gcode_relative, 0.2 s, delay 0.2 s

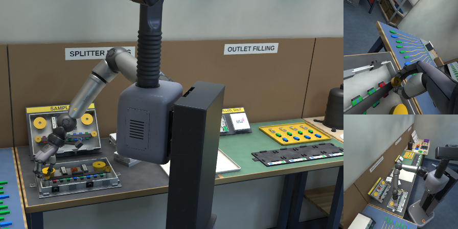R 455 -97 50, 0 0 -100, 47 88 0, 14, tips 6 25 103, 20 53 105, 5 52 105, -9 36 47. Base. Camera -368 1147 857, 27 -90 -36, -95 -31 6

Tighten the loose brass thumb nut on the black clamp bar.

G91 G1 X0.4 Y-0.3 Z-0.4 A0.2 B0.0 C-0.1 S0.2
M100 (thumb) 0.9 0.2 -0.1
